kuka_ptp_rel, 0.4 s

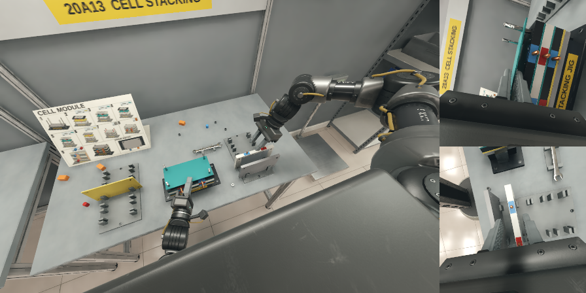R joints 78 62 -96 105 -58 9 43, 462 -329 1026, 1 43 -91, 100 -2 0, 38. L joints 2 17 -74 105 48 -8 -83, 414 -6 987, 89 -44 -6, -7 0 -100, 9. Torso joints 915. Base. Camera 119 -26 1601, 55 -21 -81, -35 -94 0

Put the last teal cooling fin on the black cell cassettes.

R: PTP_REL {A1 -1.05, A2 0.15, A3 -0.77, A4 -1.54, A5 1.27, A6 0.16, A7 -1.88}
L: PTP_REL {A1 -1.95, A2 -0.49, A3 -0.93, A4 0.96, A5 1.22, A6 1.06, A7 -2.22}
L: GRIP(9.4)
